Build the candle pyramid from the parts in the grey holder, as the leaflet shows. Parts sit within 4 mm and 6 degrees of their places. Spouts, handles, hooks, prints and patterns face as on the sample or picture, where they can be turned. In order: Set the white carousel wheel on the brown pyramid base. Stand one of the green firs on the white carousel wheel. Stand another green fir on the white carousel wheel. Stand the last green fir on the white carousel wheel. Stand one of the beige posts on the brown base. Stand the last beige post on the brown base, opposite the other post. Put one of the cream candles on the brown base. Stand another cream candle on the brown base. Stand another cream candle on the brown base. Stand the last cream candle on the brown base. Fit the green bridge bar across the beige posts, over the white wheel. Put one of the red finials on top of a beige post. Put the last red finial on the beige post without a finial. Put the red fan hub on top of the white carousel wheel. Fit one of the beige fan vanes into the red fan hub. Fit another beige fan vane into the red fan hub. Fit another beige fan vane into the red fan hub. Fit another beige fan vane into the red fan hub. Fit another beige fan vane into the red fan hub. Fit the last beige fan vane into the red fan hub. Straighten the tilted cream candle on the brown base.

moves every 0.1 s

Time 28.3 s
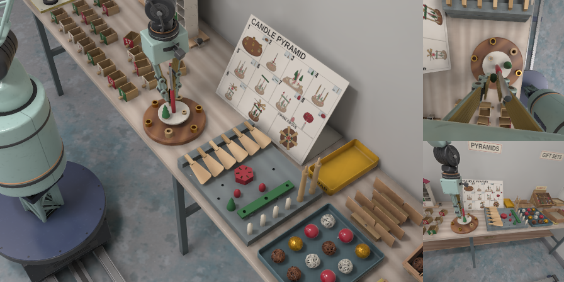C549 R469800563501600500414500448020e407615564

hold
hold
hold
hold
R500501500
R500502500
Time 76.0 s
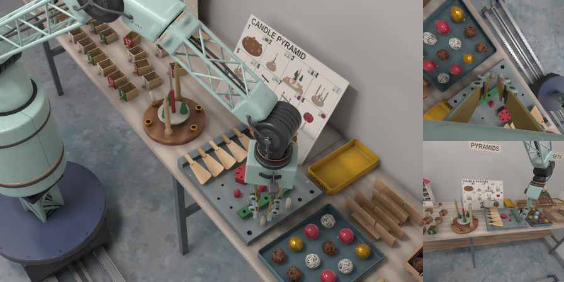C549 R537805451498600501401498515023e449664501

R501516500
R500507500
R500502500
hold
hold
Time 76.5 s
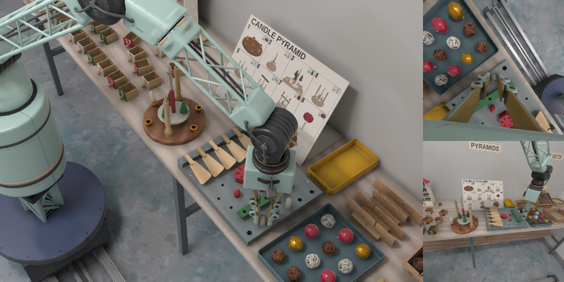C549 R537809451500600500401500515023e449665501

R500500500500500500477
hold
hold
hold
hold
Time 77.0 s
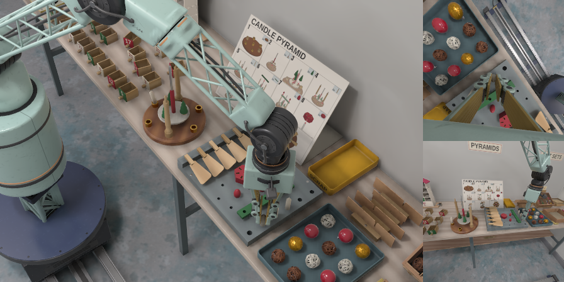C549 R537809451500600500401500515012e449665501

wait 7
R500491500
R500481501
R498472505
R495472512
R488472530
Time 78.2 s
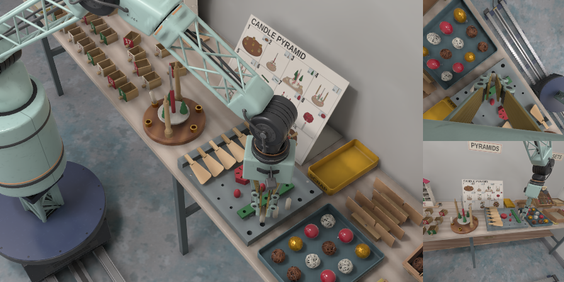C549 R537800453500600500401500515012e446659504

R482474547
R477479559
R475484561
R475489563
R475491563
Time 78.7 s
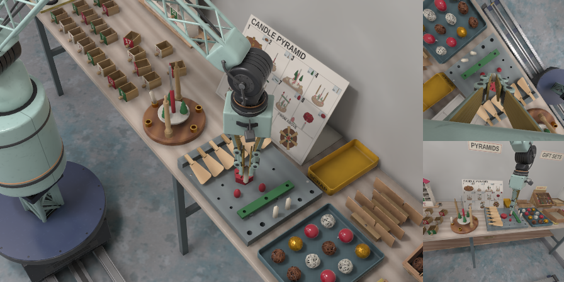C549 R525790481502600498401502515012e434639522

R475494563
R475496563
R475497563
R475498564
R475500564
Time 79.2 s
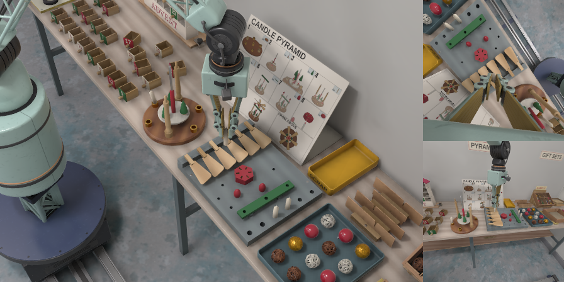C549 R513788511501600498401501515012e424627540

R475502564
R475504564
R475506564
R476510563
R477513560
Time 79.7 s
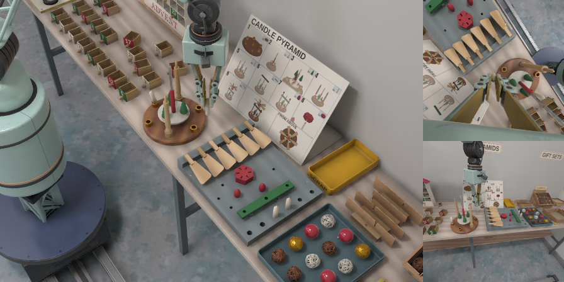C549 R499790544501600498401501515012e416620557

R481518549
R486521535
R493520518
R498514506
R501508500
